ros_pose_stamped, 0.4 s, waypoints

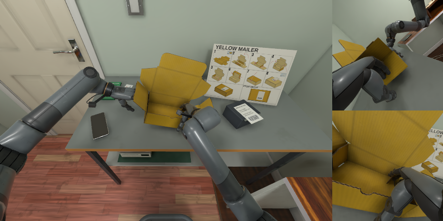R 550 -72 46, 16 40 -90, 96 -26 6, 96, tips 16 -19 118, 30 116 118, 6 114 121, -18 106 121. L 578 140 93, 6 -39 -92, 4 92 -39, 45, tips 17 -15 124, 26 -79 125, 6 -74 123, -15 -79 121. Base. Head 0 47. Camera 128 1 554, 68 0 -73, 0 -100 0
right_pose: {position: {x: 0.5503, y: -0.0724, z: 0.0456}, orientation: {x: -0.769, y: -0.599, z: -0.192, w: 0.109}}
right_gripper: {position: 0.0960}
right_thumb: {thumb_x: 0.0164, thumb_y: -0.0190, thumb_z: 0.1182}
right_index: {index_x: 0.0302, index_y: 0.1161, index_z: 0.1184}
right_middle: {middle_x: 0.0056, middle_y: 0.1138, middle_z: 0.1213}
right_ring: {ring_x: -0.0179, ring_y: 0.1058, ring_z: 0.1206}
left_pose: {position: {x: 0.5779, y: 0.1399, z: 0.0926}, orientation: {x: 0.013, y: 0.979, z: -0.201, w: 0.034}}
left_gripper: {position: 0.0448}
left_thumb: {thumb_x: 0.0167, thumb_y: -0.0151, thumb_z: 0.1237}
left_index: {index_x: 0.0264, index_y: -0.0785, index_z: 0.1247}
left_middle: {middle_x: 0.0056, middle_y: -0.0743, middle_z: 0.1234}
left_ring: {ring_x: -0.0154, ring_y: -0.0789, ring_z: 0.1211}
base: {forward: 0.0000, left: 0.0000, turn_left: 0.000}
head: {pan: 0.000, tilt: 0.820}

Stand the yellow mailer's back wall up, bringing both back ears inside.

right_pose: {position: {x: 0.5496, y: -0.0666, z: 0.0438}, orientation: {x: -0.761, y: -0.609, z: -0.192, w: 0.115}}
right_thumb: {thumb_x: 0.0170, thumb_y: -0.0183, thumb_z: 0.1181}
right_index: {index_x: 0.0293, index_y: 0.1095, index_z: 0.1215}
right_middle: {middle_x: 0.0056, middle_y: 0.1109, middle_z: 0.1225}
right_ring: {ring_x: -0.0182, ring_y: 0.1056, ring_z: 0.1206}
left_pose: {position: {x: 0.5852, y: 0.1254, z: 0.0589}, orientation: {x: 0.028, y: 0.980, z: -0.158, w: 0.119}}
left_gripper: {position: 0.0508}
left_thumb: {thumb_x: 0.0168, thumb_y: -0.0150, thumb_z: 0.1238}
left_index: {index_x: 0.0264, index_y: -0.0788, index_z: 0.1247}
left_middle: {middle_x: 0.0056, middle_y: -0.0869, middle_z: 0.1255}
left_ring: {ring_x: -0.0159, ring_y: -0.0787, ring_z: 0.1211}
